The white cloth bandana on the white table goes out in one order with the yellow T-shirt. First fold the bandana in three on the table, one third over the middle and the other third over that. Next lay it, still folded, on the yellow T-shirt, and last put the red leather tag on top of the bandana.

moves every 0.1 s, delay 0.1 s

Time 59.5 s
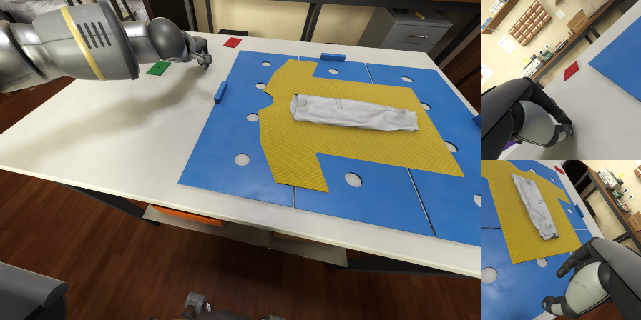C557 R626536276500600500461500592017t512518605i513560605m505537562r492534555l482533550e624523186 L470568382508592538480539410000t513466604i515457606m505463557r492465551l482466547e398527296 E512557

L496501483497500500500t500497499
L497501488497500501500
L498500494t500498499
L500500498i500503499
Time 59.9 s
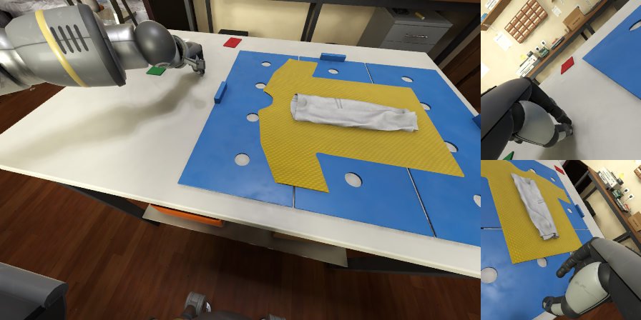C557 R626536276500600500461500592017t512518605i513560605m505537562r492534555l482533550e624523186 L469568375507594534480535408000t512465604i515456606m505463557r492465551l482466547e395527294 E512557

hold
hold
hold
L501495505501500499500
L503489510503500499500
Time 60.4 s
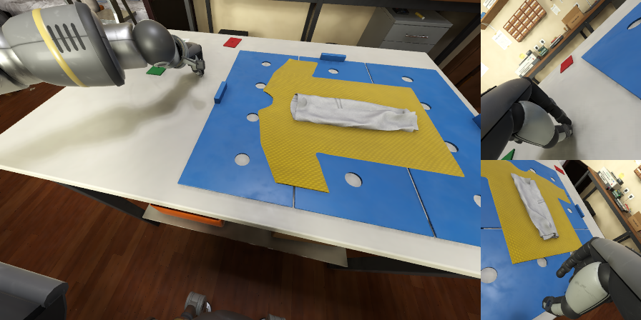C557 R626536276500600500461500592017t512518605i513560605m505537562r492534555l482533550e624523186 L469568375507594534480535408000t512466604i515457606m505463557r492465551l482466547e395527294 E512557

L506485517505500499500e508494507
L508485524505500499500
L513488533504500499500
L517492539504500499500
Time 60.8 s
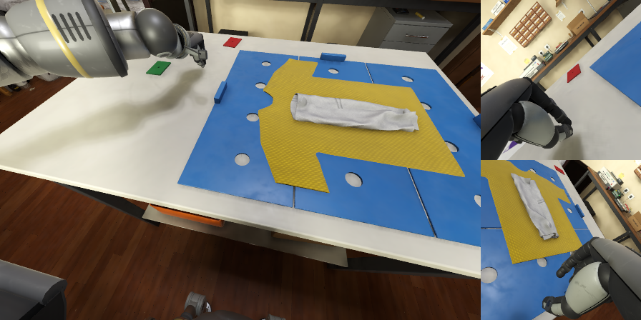C557 R626536276500600500461500592017t512518605i513560605m505537562r492534555l482533550e624523186 L472562383508591540480541411000t512466604i515457606m505463557r492465551l482466547e401525299 E512557

L519496542505500499500
L518499543505500499500e536502520
L518500543505500499500e539501519
L519499543505500499500
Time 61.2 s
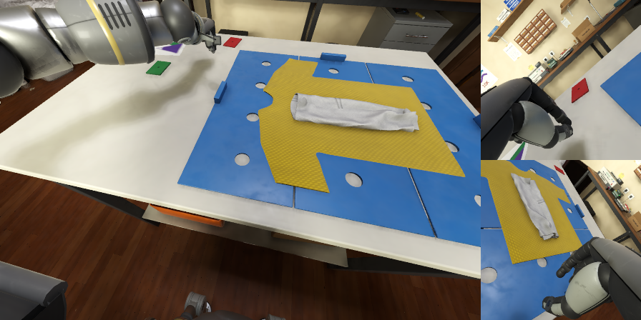C557 R626536276500600500461500592017t512518605i513560605m505537562r492534555l482533550e624523186 L481560403510588546481547414000t512466604i515457606m505463557r492465551l482466547e416526307 E512557

L518502542505500499500t501497499
L517504540505500499500
L514505535504500499500
L510506529504500499500i500503499
